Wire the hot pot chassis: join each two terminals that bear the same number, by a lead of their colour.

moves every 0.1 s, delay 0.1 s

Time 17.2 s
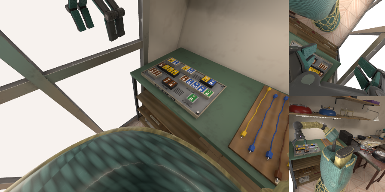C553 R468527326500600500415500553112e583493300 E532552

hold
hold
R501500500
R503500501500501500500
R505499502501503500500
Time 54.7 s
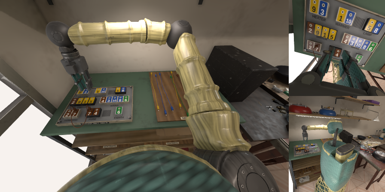C547 R426582350500600495600500506026e546530375 E478546

R553496531512501500500e556495496
R555497530511501500500e557498494
R555498530511501500500e557500492
R554498531512501500500e556501489
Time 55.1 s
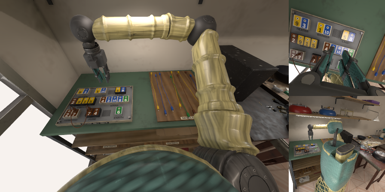C547 R446580362500599511600500504026e565529373 E478546

R554499530512501500500e556504487
R555499530511502500500e556507485
R555499530511502500500e553511484
R554501530511501499500e554513482
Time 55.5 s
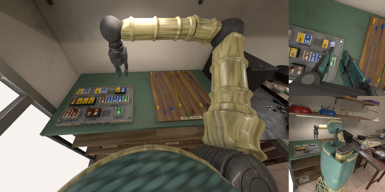C547 R471579375499596528600500502026e591531367 E478546

R553503529511501499500e553515480
R553506529511501499500e551520479
R554510530510501499500e550524477
R553512530509501499500e548525475
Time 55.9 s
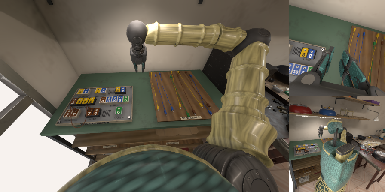C547 R495580388500590544600500501026e615538358 E478546

R553513530509502499500e547526473
R552513529510502500500e543527471
R552513529510501500500e543528468
R552512529510501499500e539528468
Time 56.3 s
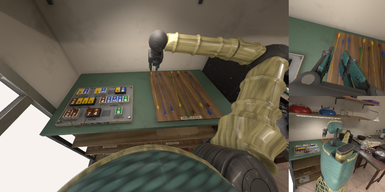C547 R519586401501583556600500498026e635550346 E478546

R553512529509501499500e535528467
R553513530509501499500
R553513529510501500500
R553514529510501500500
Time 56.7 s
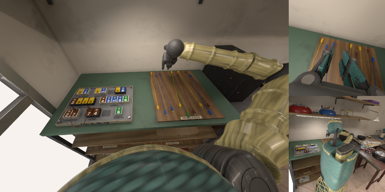C547 R542591414503574567600499497026e651562331 E478546

R551514529510501500500
R549516527510501500500
R541523522511501499500
R528532514512501499500
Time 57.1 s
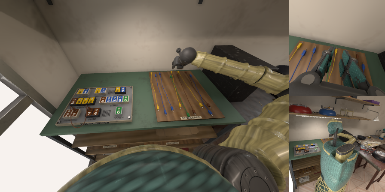C547 R565598427503564577600500495026e662573315 E478546

R515534507510501500500
R505528501508501500500
R500517499
R499508499502500500500
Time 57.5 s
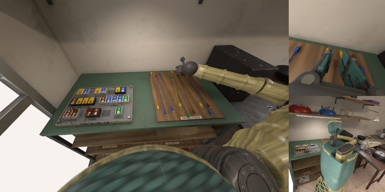C547 R574612431505551586600500494026e666578308 E478546

hold
hold
hold
hold
R499499500
